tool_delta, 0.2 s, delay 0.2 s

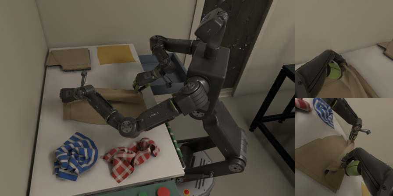R 9 829 996, -25 94 25, -93 -15 -34, 0, tips 17 51 120, 21 63 127, 3 57 125, -12 52 122, -28 54 110. L -391 873 978, -18 76 62, 98 11 15, 0, tips 14 -49 120, 22 -61 126, 4 -60 126, -13 -54 122, -28 -55 110. Base. Camera 1759, 4 66 75, 100 -6 0

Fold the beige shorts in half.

R549496529507496495500t504529480i499470486m502487494r500501500l500500500 L471504504500504496500t508470480i498527488m501516493r500500500l500500500 B500500500
